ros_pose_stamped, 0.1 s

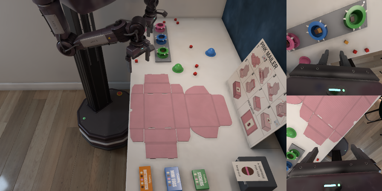R 376 3 984, 0 0 -100, 0 -100 0, 110. L 144 324 906, -2 -1 -100, 38 -92 0, 36. Base. Camera 981 -566 1698, -47 46 -75, 71 71 -1
right_pose: {position: {x: 0.3758, y: 0.0026, z: 0.9838}, orientation: {x: 1.000, y: 0.000, z: -0.001, w: 0.001}}
right_gripper: {position: 0.1100}
left_pose: {position: {x: 0.1440, y: 0.3243, z: 0.9060}, orientation: {x: 0.981, y: 0.195, z: -0.011, w: 0.004}}
left_gripper: {position: 0.0364}
base: {forward: 0.0000, left: 0.0000, turn_left: 0.000}

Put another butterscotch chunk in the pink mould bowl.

right_pose: {position: {x: 0.3757, y: 0.0024, z: 0.9837}, orientation: {x: 1.000, y: 0.000, z: -0.001, w: 0.001}}
left_pose: {position: {x: 0.1652, y: 0.2907, z: 0.9054}, orientation: {x: 0.999, y: 0.048, z: -0.003, w: 0.004}}
base: {forward: 0.0001, left: -0.0001, turn_left: 0.000}
